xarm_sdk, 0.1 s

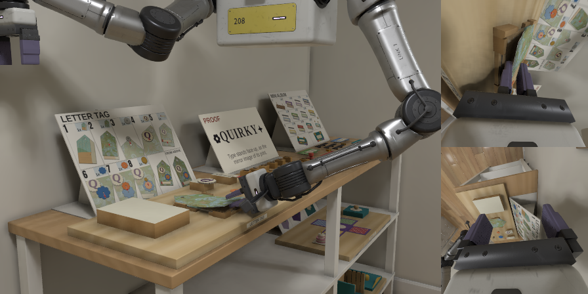R 610 -315 403, 0 0 -100, 0 -100 0, 94. L 252 25 55, 0 -91 -43, 0 -43 91, 12. Base. Camera 1193 627 384, -81 -56 -17, -57 82 0
right.set_servo_cartesian([610.1, -314.8, 403.4, 180.0, 0.0, 0.0])
right.set_gripper_position(850)
left.set_servo_cartesian([252.1, 24.7, 55.0, 115.2, 0.0, 0.0])
left.set_gripper_position(111)
base.move(0.0, 0.0, 0.0)

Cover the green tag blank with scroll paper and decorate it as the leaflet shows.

left.set_servo_cartesian([252.2, 24.7, 55.0, 115.2, 0.1, -0.1])
base.move(-0.2, 0.0, 0.0)
